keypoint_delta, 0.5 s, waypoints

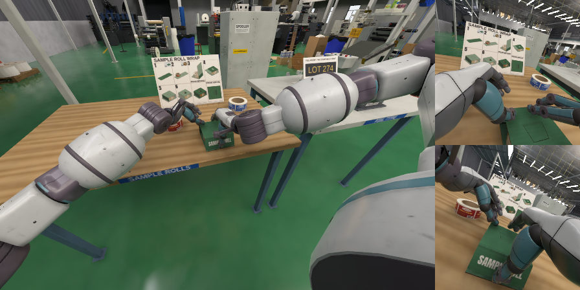R 1 381 538, -24 89 39, -21 -44 88, 119, tips 22 -12 151, 30 128 154, 6 130 154. L -88 357 613, 64 67 38, 34 19 -92, 44, tips 22 -27 153, 30 -91 154, 6 -92 154. Camera 438, 0 65 76, 100 0 0

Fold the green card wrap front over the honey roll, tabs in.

R500501501499498505501501497t500504501i500502500m500500500 L504507495502503490494498510t492511500m500501500
